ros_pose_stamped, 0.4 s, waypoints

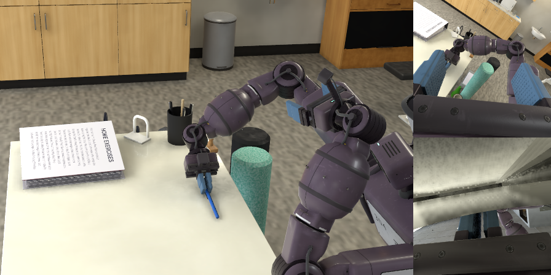R 624 -361 23, -1 85 -53, -100 0 2, 8. L 474 -66 421, 28 -96 -7, -91 -29 28, 94. Camera 1036 1093 950, -24 -86 -45, -97 25 4
right_pose: {position: {x: 0.6244, y: -0.3606, z: 0.0226}, orientation: {x: -0.618, y: 0.621, z: 0.348, w: 0.335}}
right_gripper: {position: 0.0080}
left_pose: {position: {x: 0.4738, y: -0.0664, z: 0.4208}, orientation: {x: 0.642, y: -0.350, z: 0.482, w: 0.483}}
left_gripper: {position: 0.0940}

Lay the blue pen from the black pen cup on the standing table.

right_pose: {position: {x: 0.6243, y: -0.3607, z: 0.0226}, orientation: {x: -0.618, y: 0.621, z: 0.347, w: 0.335}}
right_gripper: {position: 0.0220}
left_pose: {position: {x: 0.4733, y: -0.0666, z: 0.4213}, orientation: {x: 0.642, y: -0.350, z: 0.482, w: 0.483}}
